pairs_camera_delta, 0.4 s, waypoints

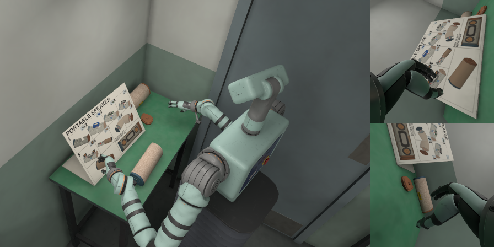R -52 -83 1679, -47 14 87, -84 -39 -39, 67, tips 13 0 105, 18 80 106, 3 79 105. L -359 184 1318, -65 23 72, 17 97 -16, 30, tips 13 -18 105, 18 -61 106, 3 -61 106. Base. Camera 1263, 18 -68 -72

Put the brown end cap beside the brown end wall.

R: position x=-151 y=+40 z=-3 rotation rx=+12.5 ry=+7.6 rz=-20.8 grip=+14 thumb thumb_x=+0 thumb_y=-10 thumb_z=-2 index index_x=+0 index_y=+9 index_z=-2 middle middle_x=+0 middle_y=+11 middle_z=-1 | L: position x=-1 y=+0 z=+0 rotation rx=+0.1 ry=+0.1 rz=+0.0 grip=-1 thumb thumb_x=+0 thumb_y=+0 thumb_z=+0 middle middle_x=+0 middle_y=+0 middle_z=+0 | base forward=+0 left=+0 turn_left=+0.0
